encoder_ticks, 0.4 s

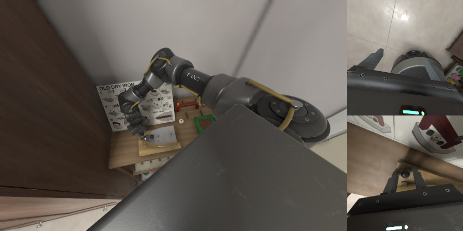R joints 82 9 -124 83 -53 -4 -20, 505 -118 828, 0 1 -100, 9 -100 -1, 38. L joints 0 4 128 38 2 -41 119, -58 452 488, 0 0 -100, 93 -36 0, 110. Torso joints 841. Base. Head -40 55. Camera 106 -46 1526, 44 -37 -82, -64 -77 0
2976,2153,632,2989,1442,2003,1817,38,2043,2090,3509,2475,2076,1584,3398,110,841,0,0,2048,1593,2673

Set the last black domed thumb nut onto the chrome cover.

2974,2152,632,2988,1443,2002,1817,17,2043,2090,3509,2475,2076,1584,3398,110,841,0,0,2048,1593,2673
